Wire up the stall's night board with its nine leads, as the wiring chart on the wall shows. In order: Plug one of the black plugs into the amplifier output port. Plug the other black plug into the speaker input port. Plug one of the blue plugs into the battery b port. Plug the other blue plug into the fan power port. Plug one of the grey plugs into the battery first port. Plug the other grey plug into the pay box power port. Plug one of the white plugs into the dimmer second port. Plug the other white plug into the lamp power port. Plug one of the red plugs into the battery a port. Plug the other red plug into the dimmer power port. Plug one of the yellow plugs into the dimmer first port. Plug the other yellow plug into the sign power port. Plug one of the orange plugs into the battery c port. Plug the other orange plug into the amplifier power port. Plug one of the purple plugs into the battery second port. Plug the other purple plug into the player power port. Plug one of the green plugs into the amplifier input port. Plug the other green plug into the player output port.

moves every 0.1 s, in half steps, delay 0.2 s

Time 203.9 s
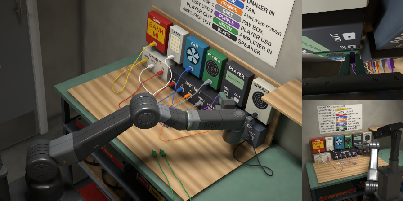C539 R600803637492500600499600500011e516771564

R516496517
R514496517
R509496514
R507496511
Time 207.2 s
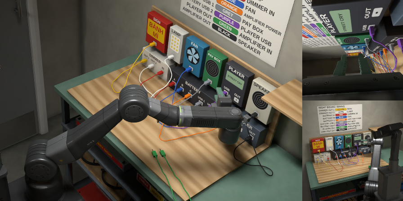C539 R589786617493500600500600500028e504753554

R400504428
R398514431
R399526433498496498500
R399536435496492499500
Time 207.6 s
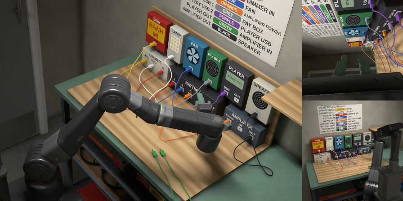C539 R568784601493500600500600500028e488739547

R398546437487482495500
R396554438475470487500
R410556449465456481500
R434554464457446473500
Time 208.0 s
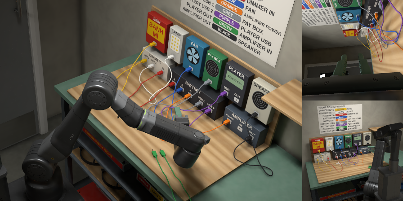C539 R545791586487504599502600496028e478733542

R458550477457444465500
R474544483461444462500
R485540487464446457500
R490538492471446453500
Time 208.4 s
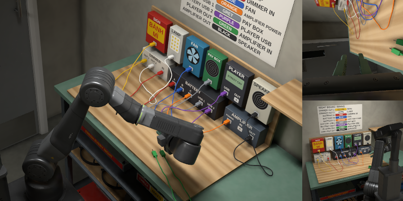C539 R530803577458537583527592473028e476731545

R494536493476448450500
R501534494482450447500
R501532496490452447500
R504530499494454448500
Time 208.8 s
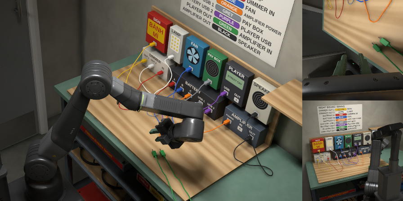C539 R528812575450569552567569473028e474730553

R506528501500458447500
R507526505508458447500
R508522506512462454500
R507518505514468462500
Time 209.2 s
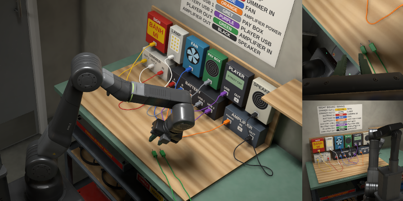C539 R530819574467588534594535500028e465726557

R505512505512476471500
R503508503508486482500
R501504504506492490500
hold
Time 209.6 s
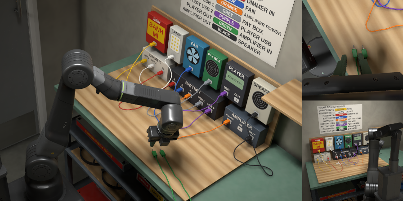C539 R531823575485592537596505526028e458724556

hold
R494514501500500500496
R493534504
R495550505500498500500
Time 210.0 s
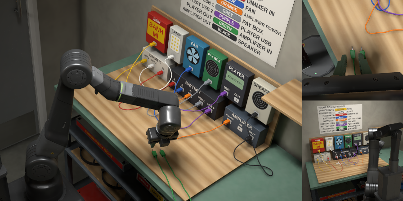C539 R532824576488591539595500530028e458724556

R497554505
R497544503
R496528501
R498514500500500498500
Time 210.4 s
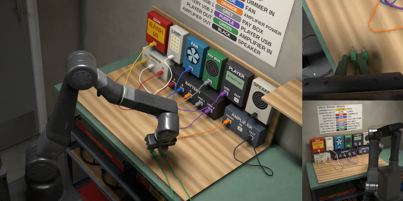C539 R531834577487591539595501531024e463725557

hold
R498498500
hold
hold
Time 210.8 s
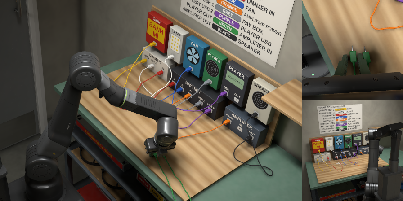C539 R531838577487591539595500531024e465726557

hold
R500498500
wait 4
R498500502
R497500505
R497500505
R498498502
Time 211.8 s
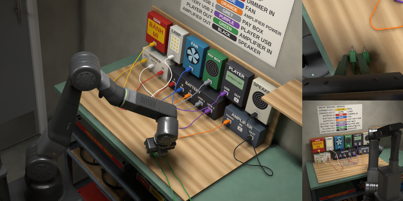C539 R531838577487591539595500531024e465726557

hold
hold
R498498500500500500476
hold
R498500500
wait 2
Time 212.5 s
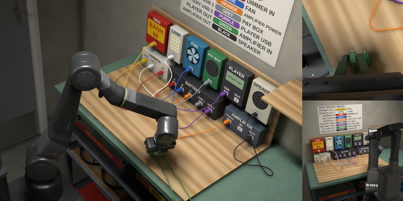C539 R531838578487591539595500531024e465726557

hold
R498496500
R502480502500502500500
R511458504500506500500
R533438511500518500500
